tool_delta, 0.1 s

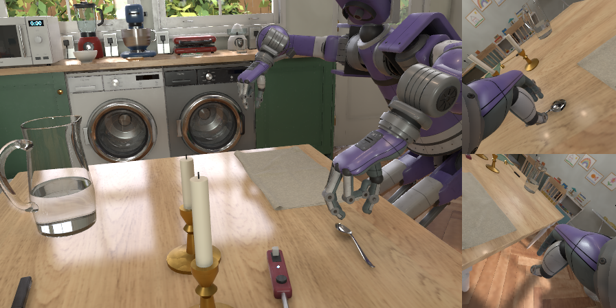R 57 259 1341, -3 100 -2, -82 -4 -58, 15, tips 15 26 125, 15 68 126, 7 44 75, -10 40 66. L 196 310 658, 0 100 1, 99 0 16, 34, tips 15 -24 124, 24 -72 125, 6 -73 126, -10 -41 66. Camera 375, -1 30 95, 100 4 0

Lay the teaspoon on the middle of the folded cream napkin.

R473500498501500504501t500500500i500501499m500500499r500500500 L492494515500499496499t500501500i500502500m500501500r500500500
